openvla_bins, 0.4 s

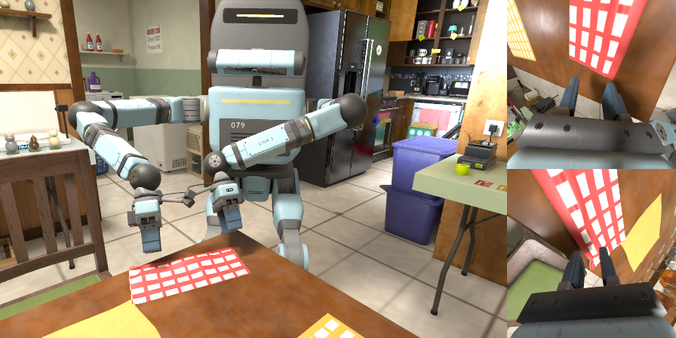R -242 186 745, 19 94 -29, 21 -33 -92, 27. L -57 150 814, 24 94 -26, -37 34 87, 40. Camera 1192, 2 -95 -30

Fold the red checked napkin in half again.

146 110 123 166 210 139 97 194 88 120 163 124 145 184
